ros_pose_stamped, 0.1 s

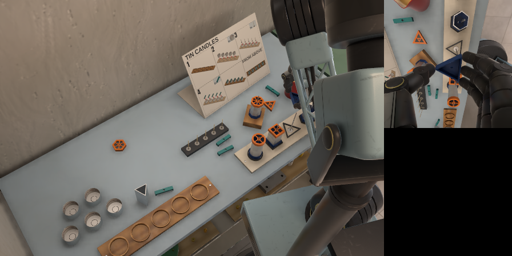R 588 -135 213, 2 0 -100, -93 -38 -2, 50, tips 0 -38 176, 30 35 178, 0 35 178, -30 35 178. Base. Camera -252 494 1349, 56 -14 -81, -25 -97 0
pose: {position: {x: 0.5881, y: -0.1350, z: 0.2134}, orientation: {x: -0.830, y: 0.558, z: -0.007, w: 0.004}}
gripper: {position: 0.0500}
thumb: {thumb_x: 0.0000, thumb_y: -0.0379, thumb_z: 0.1756}
index: {index_x: 0.0303, index_y: 0.0351, index_z: 0.1782}
middle: {middle_x: 0.0000, middle_y: 0.0353, middle_z: 0.1777}
ring: {ring_x: -0.0303, ring_y: 0.0355, ring_z: 0.1780}
base: {forward: 0.0000, left: 0.0000, turn_left: 0.000}

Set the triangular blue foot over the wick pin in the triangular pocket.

pose: {position: {x: 0.5634, y: -0.1280, z: 0.1993}, orientation: {x: -0.829, y: 0.559, z: -0.003, w: 0.001}}
gripper: {position: 0.0352}
thumb: {thumb_x: 0.0000, thumb_y: -0.0352, thumb_z: 0.1751}
index: {index_x: 0.0303, index_y: 0.0341, index_z: 0.1775}
middle: {middle_x: 0.0000, middle_y: 0.0344, middle_z: 0.1772}
ring: {ring_x: -0.0303, ring_y: 0.0338, ring_z: 0.1778}
base: {forward: 0.0001, left: 0.0000, turn_left: 0.000}
